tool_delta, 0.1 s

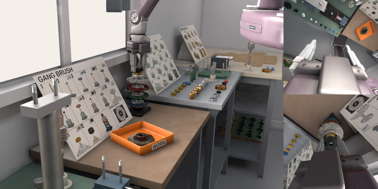R -12 290 1362, -1 100 0, -84 0 -54, 40. L -44 8 625, 0 100 0, 11 0 99, 94. Base. Camera 497, 0 29 96, 100 -1 0

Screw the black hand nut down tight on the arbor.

R500500500500500552490 L500500500
